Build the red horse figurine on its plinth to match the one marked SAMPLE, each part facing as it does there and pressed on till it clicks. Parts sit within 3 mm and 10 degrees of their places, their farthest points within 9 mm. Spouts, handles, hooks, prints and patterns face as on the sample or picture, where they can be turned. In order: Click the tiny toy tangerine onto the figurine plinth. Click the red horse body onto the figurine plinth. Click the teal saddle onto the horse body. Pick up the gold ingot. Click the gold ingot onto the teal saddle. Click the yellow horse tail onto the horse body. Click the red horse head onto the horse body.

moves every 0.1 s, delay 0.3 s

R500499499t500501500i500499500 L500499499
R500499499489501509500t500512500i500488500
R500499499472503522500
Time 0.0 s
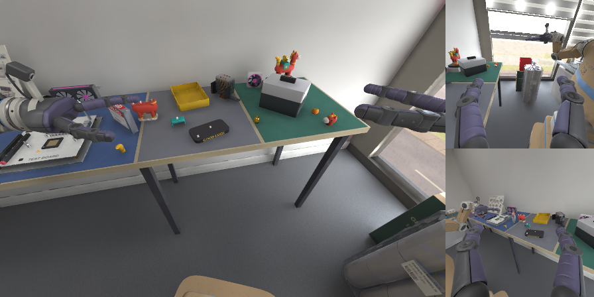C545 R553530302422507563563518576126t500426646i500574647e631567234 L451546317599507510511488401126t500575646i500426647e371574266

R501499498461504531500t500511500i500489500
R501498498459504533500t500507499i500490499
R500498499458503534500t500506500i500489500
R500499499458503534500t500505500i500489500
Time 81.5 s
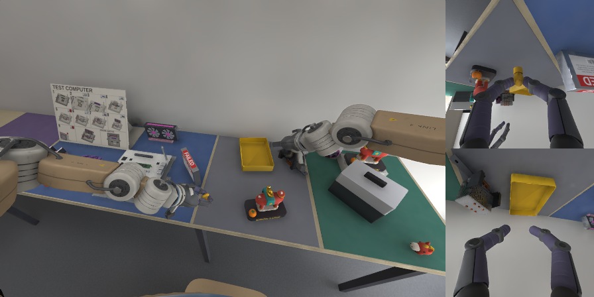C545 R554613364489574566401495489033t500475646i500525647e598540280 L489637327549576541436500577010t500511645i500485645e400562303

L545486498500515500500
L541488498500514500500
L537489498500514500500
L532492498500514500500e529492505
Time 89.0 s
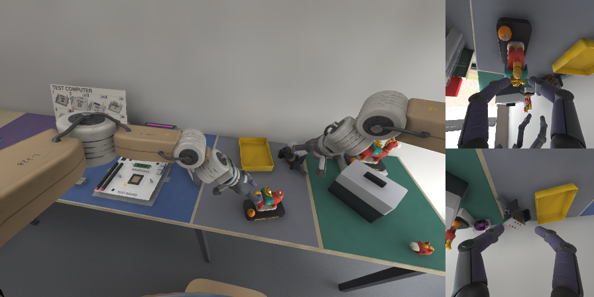C545 R577611347508586551406489534054t500464646i500535647e607535274 L525626326560578518473498596034t500525646i500475646e427554312

R536496472495518499500e508484492 L458483510501501498500i500499500
R537497472495518499500e506480492 L460486510
R537498471496518499500e506480491 L463489509500500499500
R538498471496518498500e506484491 L468492508500500499500
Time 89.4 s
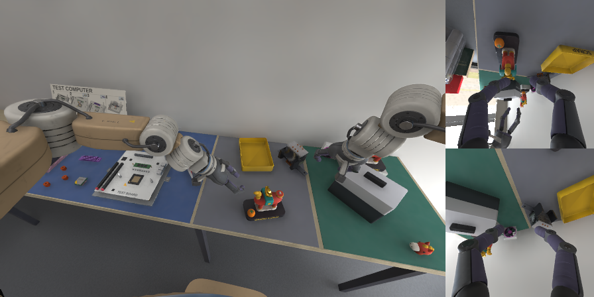C545 R595610334521590539421492561054t500464646i500535647e614530269 L505618331562576519473498596034t500526646i500475646e409548310

R538499472496519498500e507491491 L473493507500500498500
R537501472497519498500e508499492 L479496505
R536502473498518497500e507500493 L486497503
R535504474498518496500e504497495 L493498501
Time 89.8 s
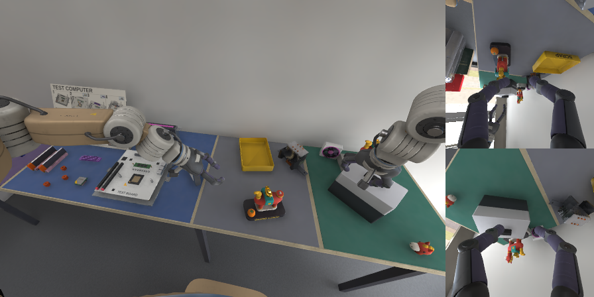C545 R612610321532591526441498581054t500464646i500535647e618523264 L491614335564575519473498596035t500526646i500475646e396546305

R535506474498518496500e504501496
R533507476499517496500e504505497
R533509475499518495500
R530510477500518494500
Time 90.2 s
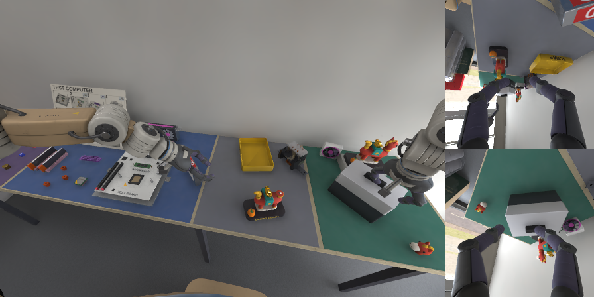C545 R628612310541590513465502594054t500464646i500535647e621523261 L487614336564574519473498596035t500526646i500475646e393545303

R528513479500517494500
R526516481500517494500
R525518482500517493500
R521520484501516492500
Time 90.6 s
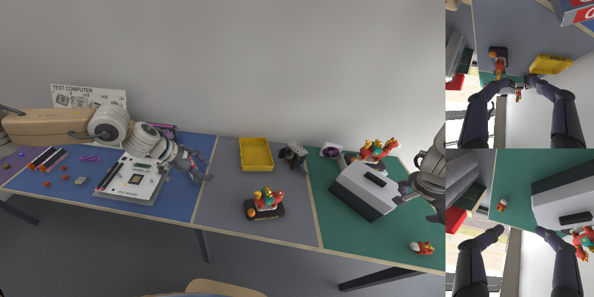C545 R640616301549587502489504599054t500464646i500535647e623527259 L487613336564574519473498596035t500526646i500475646e393545303

R519522486502516492500
R515521489502514493500
R511519492501511494500
R508518493501507496500
